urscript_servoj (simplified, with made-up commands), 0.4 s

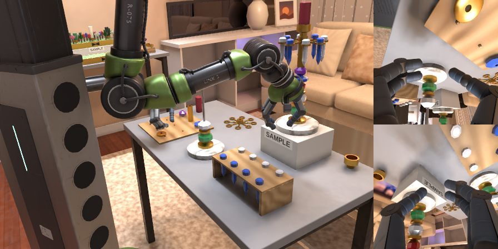R joints 49 -20 126 5 -62 -158, 338 -438 180, 31 14 -94, -42 91 0, 31, tips 0 -24 146, 12 24 147, -12 24 147. L joints -27 -17 104 -5 -40 -138, 400 13 73, 5 -41 -91, 100 6 3, 42, tips 0 30 130, 12 -29 131, -12 -29 131. Torso joints 678. Base. Camera -498 -659 538, 77 51 -39, 52 -85 -7
right: servoj([0.8619, -0.3571, 2.2047, 0.0888, -1.0854, -2.7526])
right: rq_move(192)
right: set_thumb([0.000, -0.024, 0.146])
right: set_index([0.012, 0.024, 0.147])
right: set_middle([-0.012, 0.024, 0.147])
left: servoj([-0.4681, -0.2971, 1.8224, -0.0950, -0.7029, -2.4156])
left: rq_move(171)
left: set_thumb([0.000, 0.030, 0.130])
left: set_index([0.012, -0.029, 0.131])
left: set_middle([-0.012, -0.029, 0.131])
set_torso([0.678])
set_base([0.000, 0.000, 0.0000])

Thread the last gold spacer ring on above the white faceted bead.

right: servoj([0.8622, -0.3573, 2.2046, 0.0893, -1.0846, -2.7530])
right: rq_move(191)
right: set_thumb([0.000, -0.025, 0.146])
right: set_index([0.012, 0.024, 0.146])
right: set_middle([-0.012, 0.024, 0.146])
left: servoj([-0.2185, -0.2818, 1.7426, 0.1244, -0.6047, -2.7128])
left: rq_move(170)
set_base([0.000, 0.000, 0.0002])
